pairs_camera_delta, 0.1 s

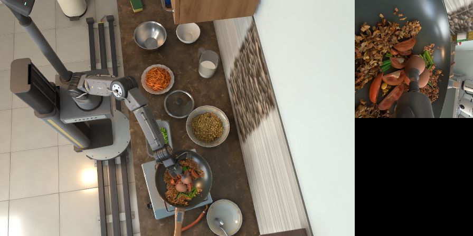R 35 296 1493, 51 68 53, 41 35 -84, 0. Base. Camera 1662, 2 -32 -95

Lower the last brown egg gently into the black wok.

position x=-1 y=+0 z=+2
